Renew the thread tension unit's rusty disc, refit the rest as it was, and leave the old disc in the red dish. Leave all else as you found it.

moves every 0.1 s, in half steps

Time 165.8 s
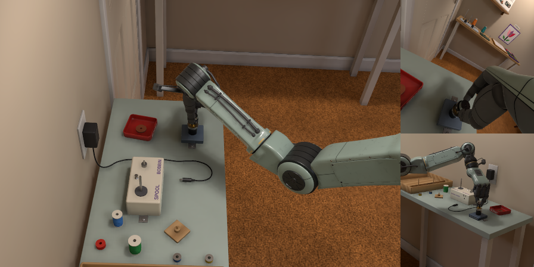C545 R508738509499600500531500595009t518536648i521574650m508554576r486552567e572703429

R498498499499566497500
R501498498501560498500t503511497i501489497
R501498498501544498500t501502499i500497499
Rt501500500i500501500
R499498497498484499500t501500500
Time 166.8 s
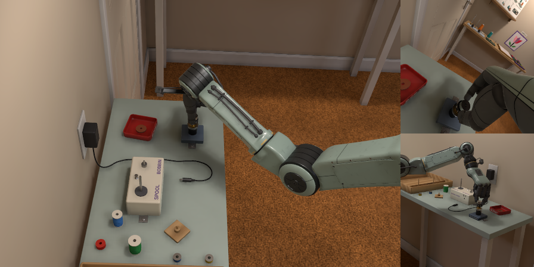C545 R507738508501600500507500600015t519532648i521579650m508554576r486552567e573705429

R502500501499422502500i500501499m500499503r500498503
R502500501499424502500i499502500m500498508r500497507
R500500500499424502500t500499501m500499510r500497508
R500500500499426502500t501499501m500499508r500498507
R502500501499426502500m500500506r500499505
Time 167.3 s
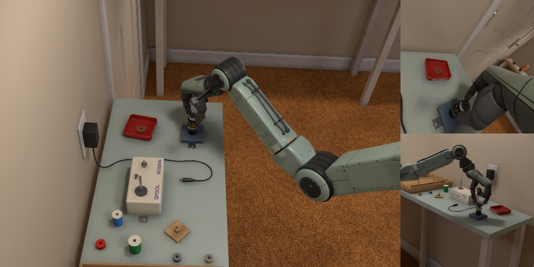C545 R507738508501600500439500580016t519532649i520581650m508552586r486548576e585712430

R502500501499426502500m500500503r500500504
R499500502499428502500m499501502
R499500502497428501500
R500500500498426499500
R500500500498426499500m500500501
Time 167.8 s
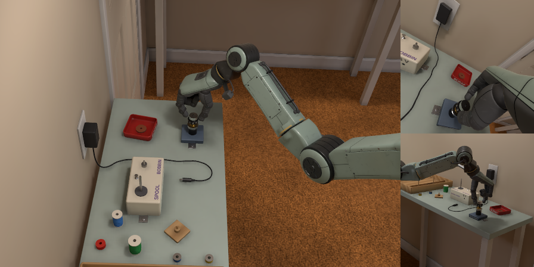C545 R507738508501600501402500522016t519531649i520581650m508552589r486548579e588707440

R500500500497428501500
R500500500497428501500
R502498501498440499500t500504500i500497500
R500498500498464499500t500506500i500494500
Rt500506500i501491500
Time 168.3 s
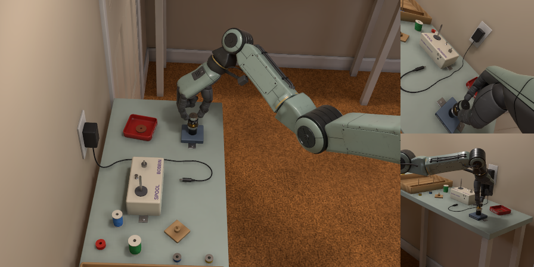C545 R507738508500600500404500472011t519535649i521577650m508552590r486548579e584694452

R500498500500502500500t500501500i501495500
R500500500500522500500t500504499
R500500500500546500500t501511497i501491497m500500497r500500498
R502500501500564500500t502518495i502485495m500500496r500500496
R501500498500570500500t503520494i502483494
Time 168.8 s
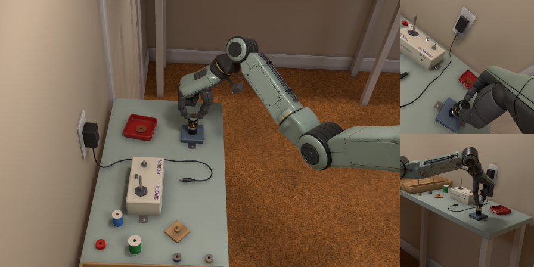C545 R508738508500600500400500509009t517536649i521575650m508552587r486548577e587702446

R500500500500572500500t505520494i503482494m500500496r500500496
R500500500500574500500m500500496r500500497
R501498498502574501500t507519495m500500496r500500497
R501498498503572499500t508519495m500500496r500501497
R498500499501572498500
